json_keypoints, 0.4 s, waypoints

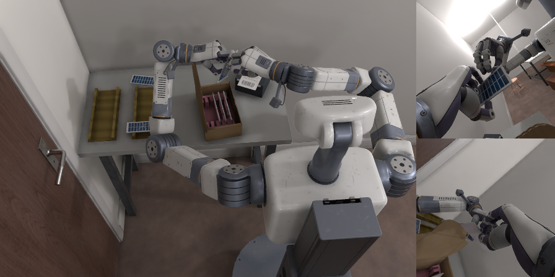R 448 193 1140, 52 54 -66, 24 65 72, 12, tips 16 34 123, 23 61 125, 6 61 125, -10 40 65, -21 39 59. L 488 201 1101, -10 -74 -67, 9 66 -75, 27, tips 16 -18 107, 16 -77 107, 6 -45 63, -10 -43 56, -22 -42 51. Base. Camera -432 289 2049, 56 0 -83, -5 -100 -4
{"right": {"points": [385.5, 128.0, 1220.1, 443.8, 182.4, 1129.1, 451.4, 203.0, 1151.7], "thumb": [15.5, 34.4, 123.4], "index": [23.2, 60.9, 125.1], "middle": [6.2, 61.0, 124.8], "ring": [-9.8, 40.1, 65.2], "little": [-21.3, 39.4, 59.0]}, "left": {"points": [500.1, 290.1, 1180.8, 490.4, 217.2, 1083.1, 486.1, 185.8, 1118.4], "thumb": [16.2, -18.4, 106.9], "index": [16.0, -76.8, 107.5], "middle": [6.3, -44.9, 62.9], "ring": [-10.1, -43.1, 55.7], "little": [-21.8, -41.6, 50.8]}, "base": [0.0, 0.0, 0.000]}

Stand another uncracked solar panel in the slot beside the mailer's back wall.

{"right": {"points": [392.3, 139.8, 1207.3, 450.9, 194.7, 1116.9, 458.2, 214.0, 1138.3], "thumb": [14.7, 32.7, 123.8], "index": [23.7, 60.0, 125.2], "middle": [6.3, 60.7, 125.9], "ring": [-9.9, 40.1, 66.6], "little": [-21.0, 39.4, 59.5]}, "left": {"points": [500.2, 290.0, 1180.8, 489.9, 212.2, 1088.7, 487.0, 190.7, 1112.9], "thumb": [16.6, -29.2, 103.8], "index": [18.2, -65.1, 104.3], "middle": [6.3, -45.0, 62.9], "ring": [-10.2, -43.4, 55.5], "little": [-21.4, -41.6, 50.8]}, "base": [-0.1, 0.0, 0.000]}
